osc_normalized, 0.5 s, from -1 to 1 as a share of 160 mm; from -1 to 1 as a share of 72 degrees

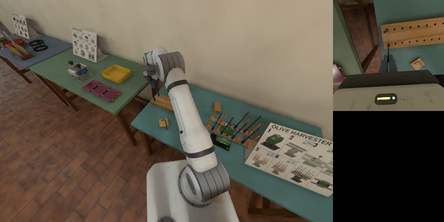R 736 157 190, 0 0 -100, -59 -81 0, 3. Base. Camera -1 141 807, 61 -7 -79, -12 -99 0

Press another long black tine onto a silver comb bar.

[-0.320, -0.390, 0.485, 0.000, 0.000, 0.000, 0.99, 0.000, 0.000, 0.000]
